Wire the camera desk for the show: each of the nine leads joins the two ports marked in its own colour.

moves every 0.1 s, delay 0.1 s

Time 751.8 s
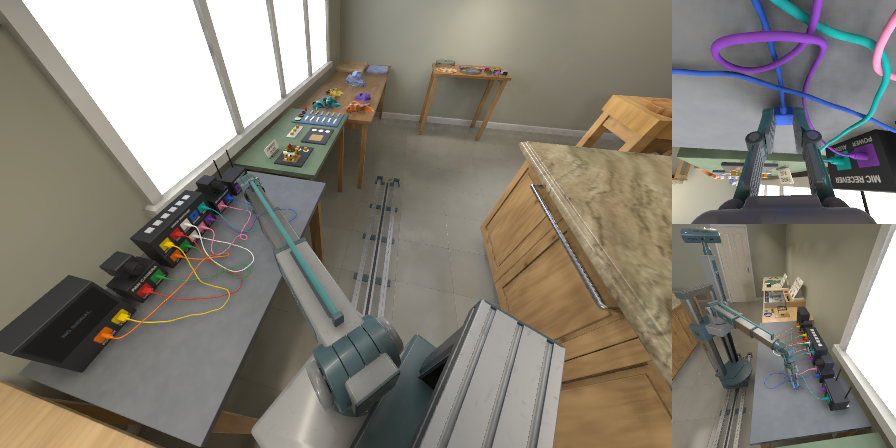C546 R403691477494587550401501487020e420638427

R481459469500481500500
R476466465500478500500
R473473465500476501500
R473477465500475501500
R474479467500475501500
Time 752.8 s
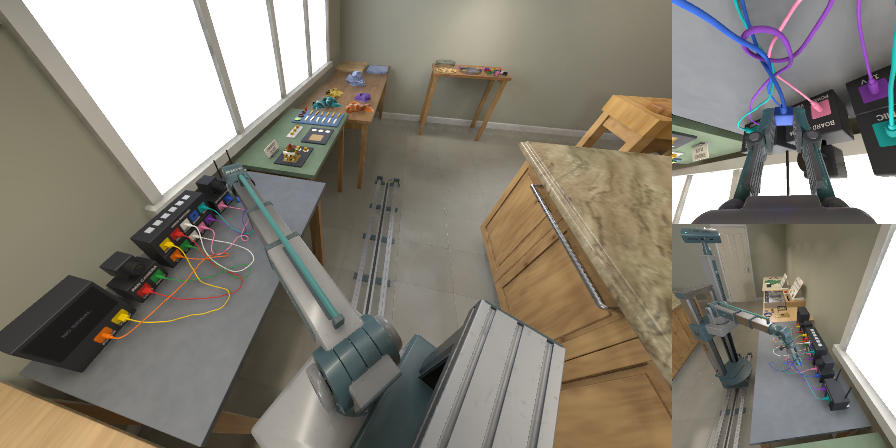C546 R385668451466587537427501431020e418619409

R474489466500475500500
R474491464500476500500
R472493462500476500500
R470496459499476500500
R468498457499476500500
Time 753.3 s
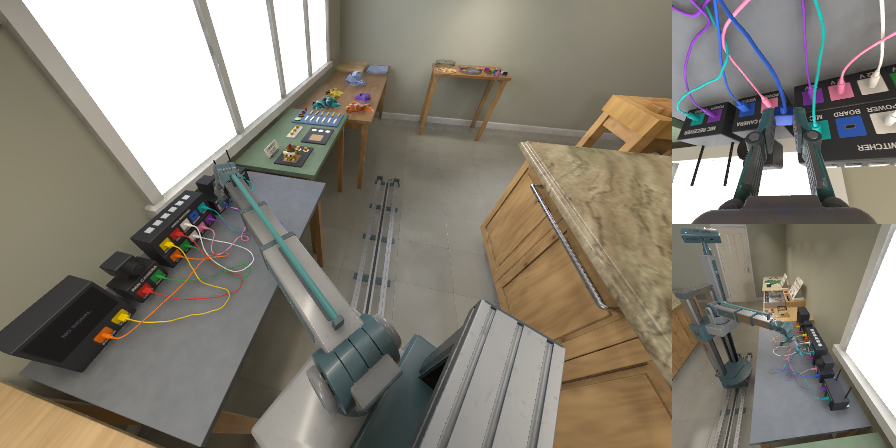C546 R374664437456587524455501411020e414616403

R469501458499479500500
R471503467500485501500
R474506479
R474508492500496501500
R473509501
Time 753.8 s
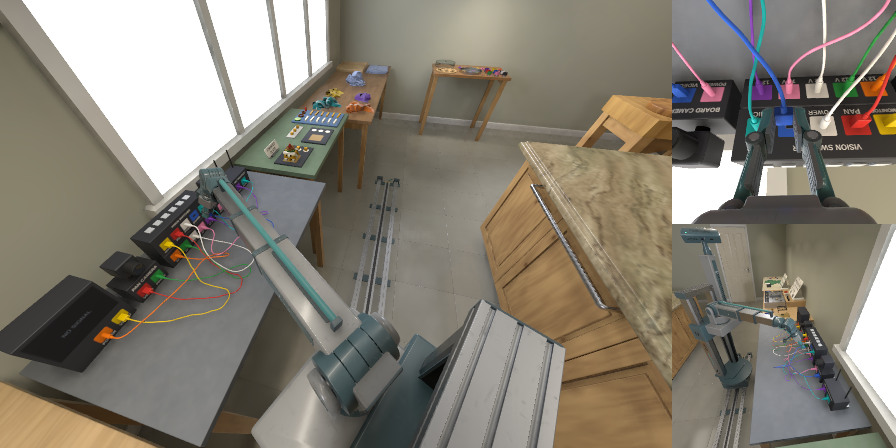C546 R362665423451586513477501403020e406617397

R480507503
R488504503
hold
hold
hold
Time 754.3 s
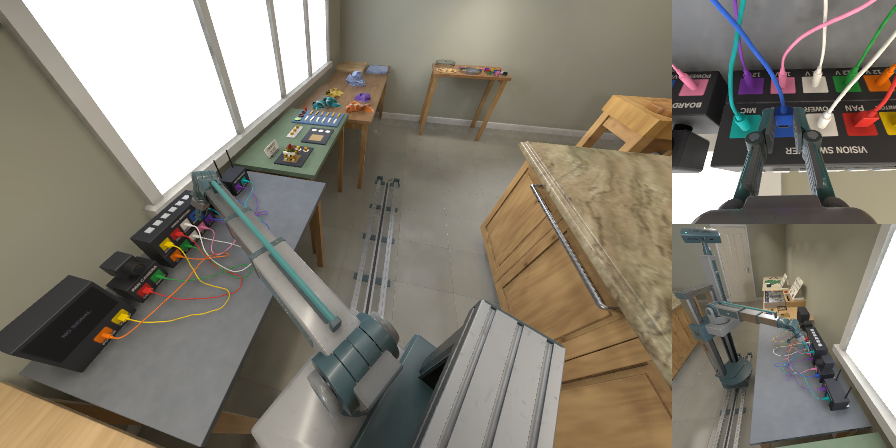C546 R356667424451586512478501403020e401618399

R496503501500501499500
R492504503
R488504504
R487503504
R488501504
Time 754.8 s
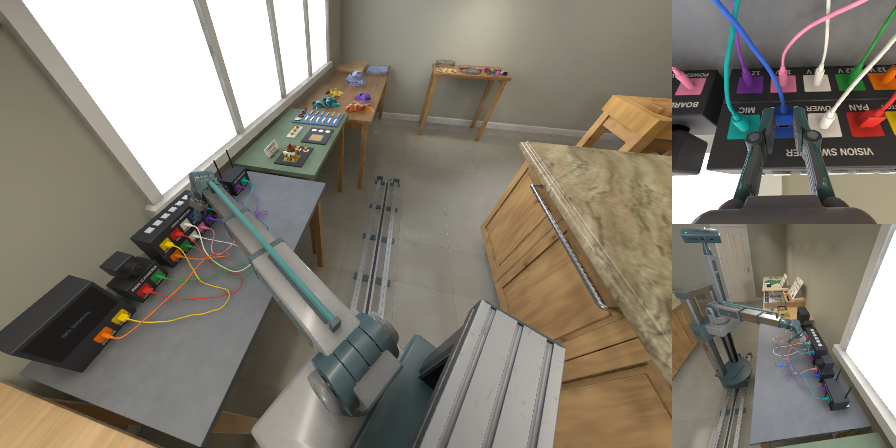C546 R353668425452587512477501403020e398619400

R489500503
R488501503
R486501504
R485501504
R485501504
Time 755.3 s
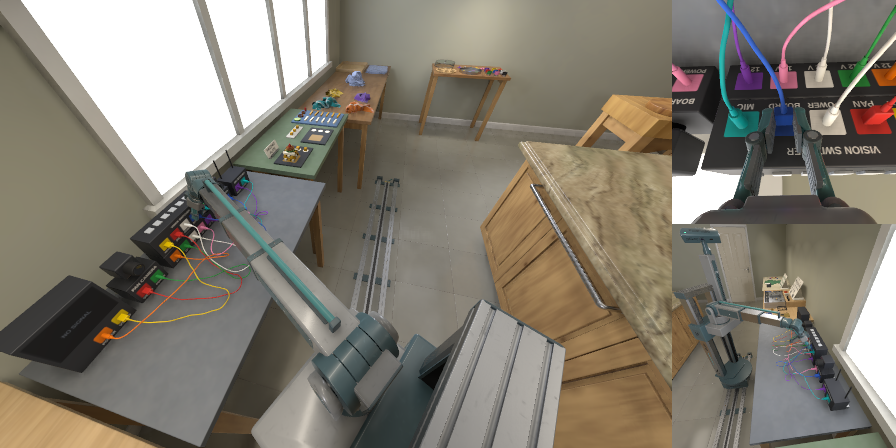C546 R350668426453588512477501403020e393619401

R488501503
R489501503
R493501502
R497501501
R498501501
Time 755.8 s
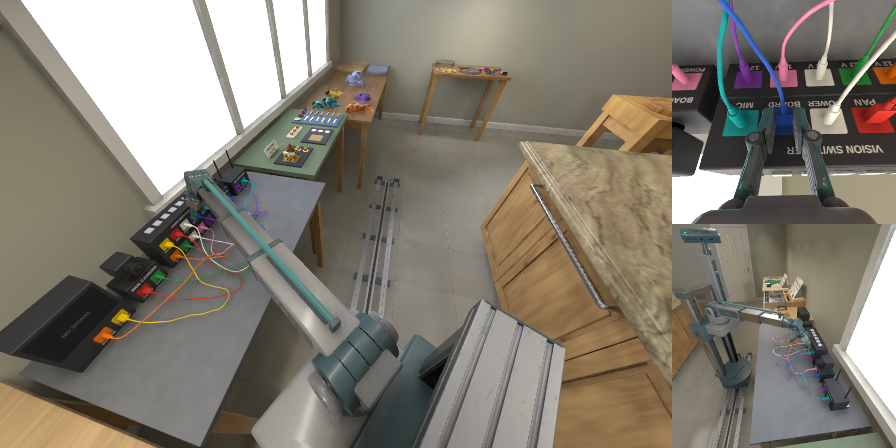C546 R350668426453588512477501403020e394619401

hold
hold
R499500500500500500500
hold
hold
hold
R500500500
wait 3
R500500500500500500510
hold
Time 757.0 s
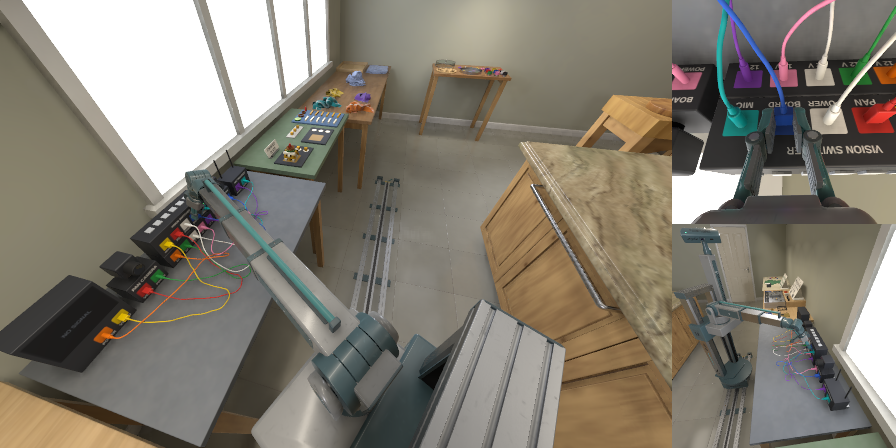C546 R350668426453587512477501403020e395619401

hold
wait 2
R499500500
R499499500500500501500
R502494499
R507486498
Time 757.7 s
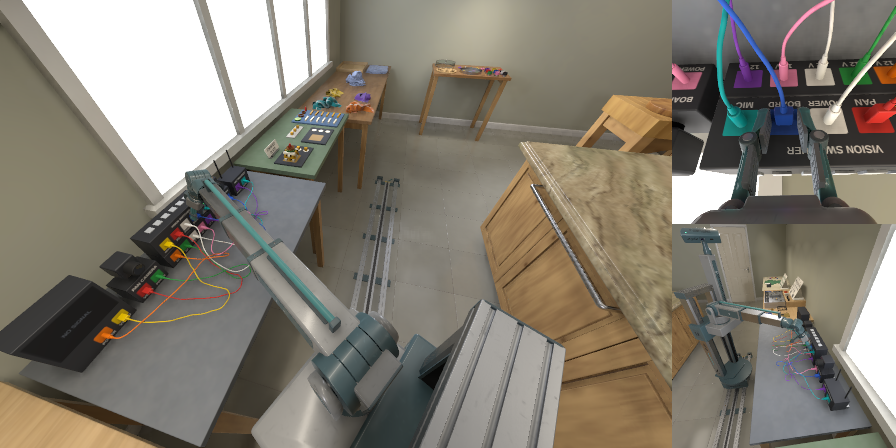C546 R350668426452587512477501403030e395619400

R513475497
R516470496
R513476497
R508487498
hold
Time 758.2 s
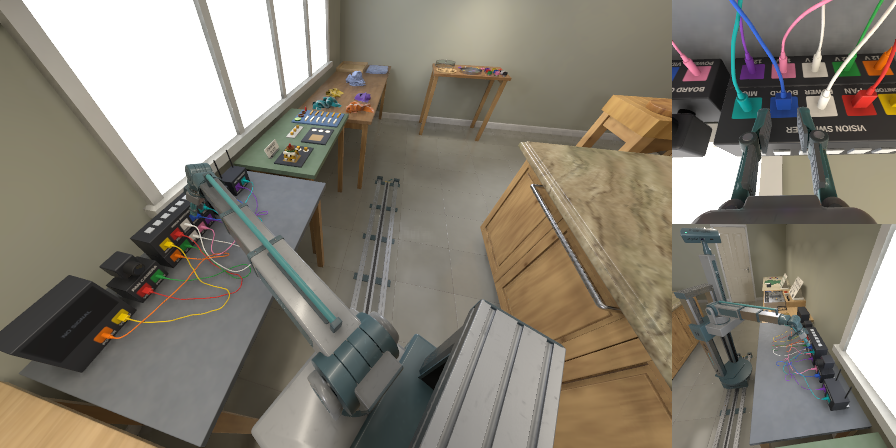C546 R355659424452587512476501403030e399611399

hold
R502498499500500500540
R509486497500500500540
R520473493500500499540
R533462488500500498540
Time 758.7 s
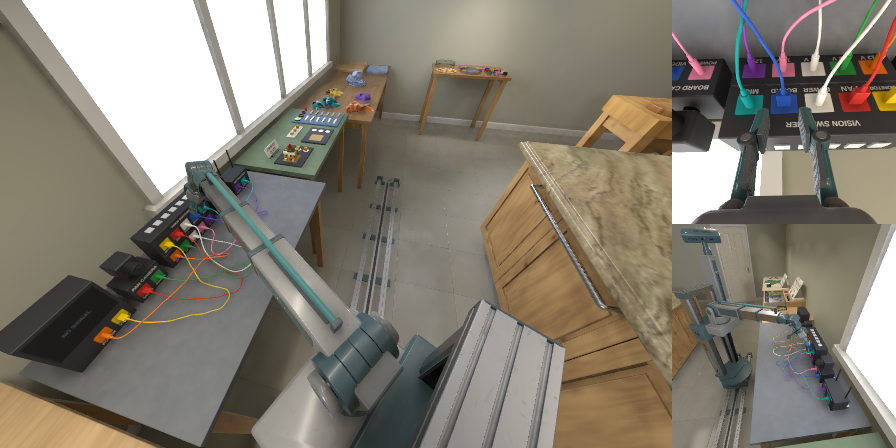C546 R358655423452587512477501403044e402608398

R544460482499500498540
R551464477499500497539
R556469474498501497500
R558473472499501496500
R558474471499501496500
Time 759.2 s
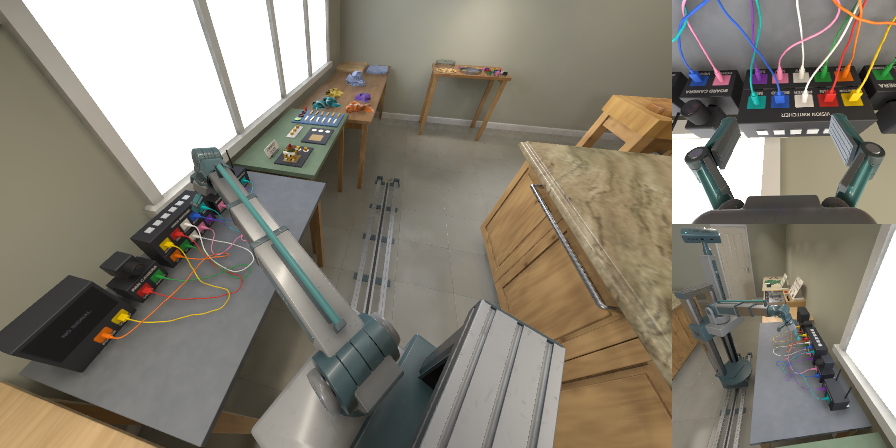C546 R378640415455589511476500403096e419595389

R558475471499500496500
R556476473499500496500
R548480476
R538485481
R524491488
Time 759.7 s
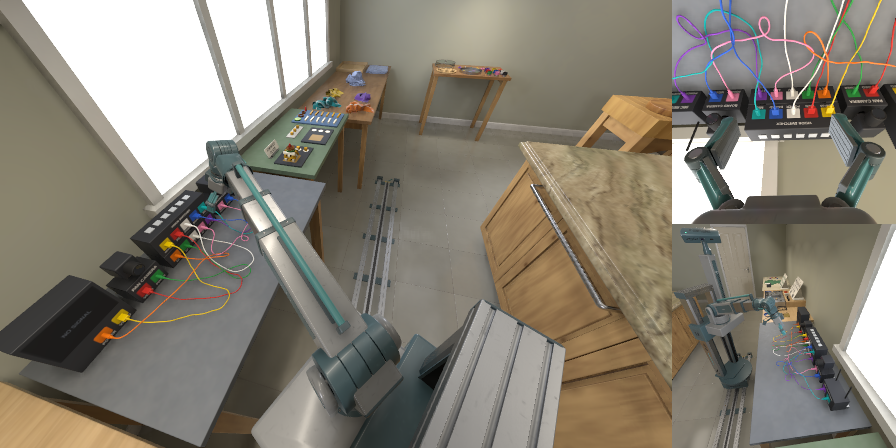C546 R399631404459591511476501403096e437587379

R511495495499500500500
R504498499
hold
R500500500
hold
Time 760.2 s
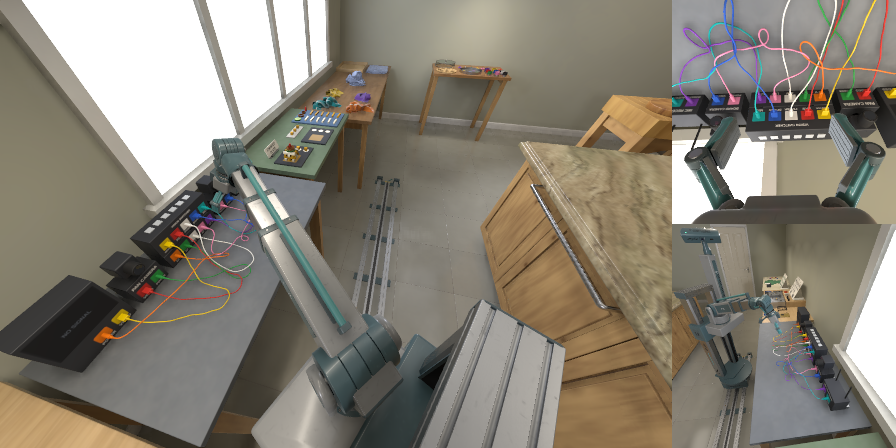C546 R402630403459591510476500403096e439586378

hold
hold
hold
hold
hold
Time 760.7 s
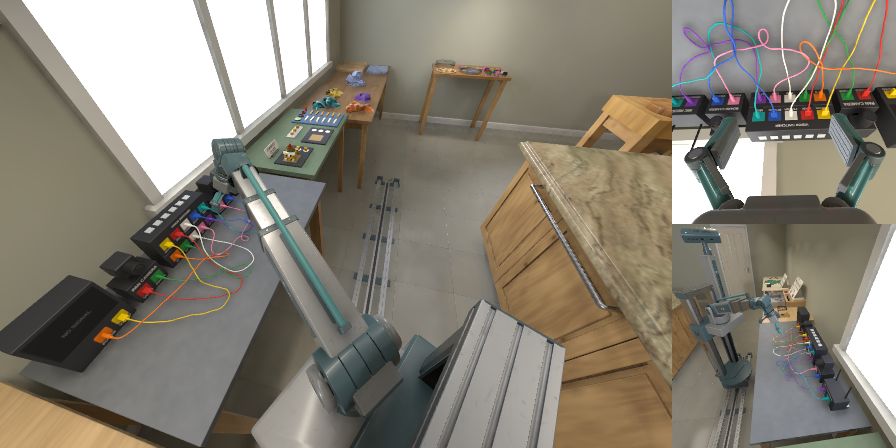C546 R402630403459591510476500403096e439586378

hold
hold
hold
hold
hold
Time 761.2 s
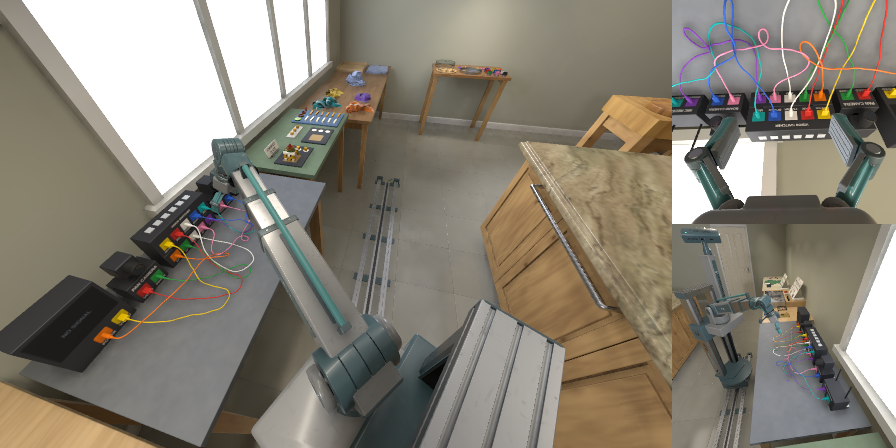C546 R402630403459591510476500403096e439586378

done
